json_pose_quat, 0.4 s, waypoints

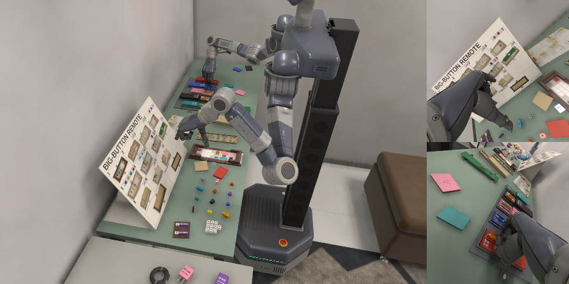R 467 -474 15, 0 1 -100, 0 100 1, 0, tips 17 43 103, 19 56 108, 7 43 74, -10 40 66, -21 39 59. L 388 329 203, 1 0 -100, -99 10 -1, 72, tips 15 12 123, 15 -106 124, 6 -44 74, -10 -40 66, -22 -39 60. Base. Camera 164 1177 915, 13 -76 -63, -98 -19 3
{"right": {"position": [0.467, -0.474, 0.015], "rotation": [0.001, -0.001, 1.000, 0.004], "gripper": 0.000, "thumb": [0.017, 0.043, 0.103], "index": [0.019, 0.056, 0.108], "middle": [0.007, 0.043, 0.074], "ring": [-0.010, 0.040, 0.066], "little": [-0.021, 0.039, 0.059]}, "left": {"position": [0.388, 0.329, 0.203], "rotation": [0.004, -0.669, 0.743, -0.002], "gripper": 0.072, "thumb": [0.015, 0.012, 0.123], "index": [0.015, -0.106, 0.124], "middle": [0.006, -0.044, 0.074], "ring": [-0.010, -0.040, 0.066], "little": [-0.022, -0.039, 0.060]}, "base": [0.000, 0.000, 0.000]}

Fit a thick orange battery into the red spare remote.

{"right": {"position": [0.469, -0.474, 0.007], "rotation": [0.004, -0.006, 1.000, 0.001], "thumb": [0.018, 0.042, 0.105], "index": [0.019, 0.052, 0.106], "middle": [0.007, 0.043, 0.071], "ring": [-0.010, 0.040, 0.063], "little": [-0.021, 0.039, 0.057]}, "left": {"position": [0.389, 0.328, 0.204], "index": [0.015, -0.106, 0.123], "little": [-0.021, -0.039, 0.059]}}
